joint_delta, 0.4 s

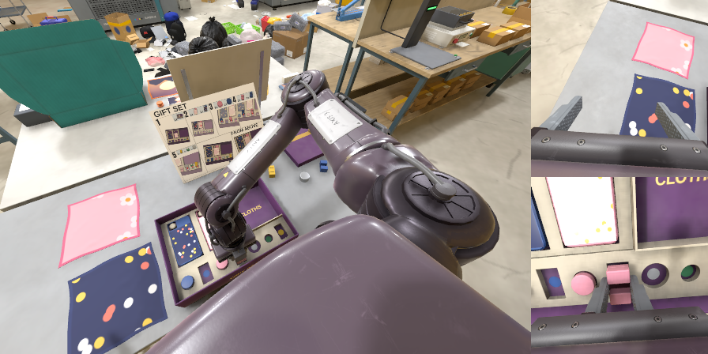R joints 84 31 -118 122 -65 -20 9, 301 -104 61, 0 0 -100, -21 -98 0, 30. L joints 1 -1 27 134 66 -107 -87, 411 403 237, 64 0 -77, 0 -100 0, 110. Torso joints 815. Base. Head -41 53. Camera 110 -48 698, 45 -39 -80, -66 -75 0

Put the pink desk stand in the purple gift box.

R497499499496503498497497
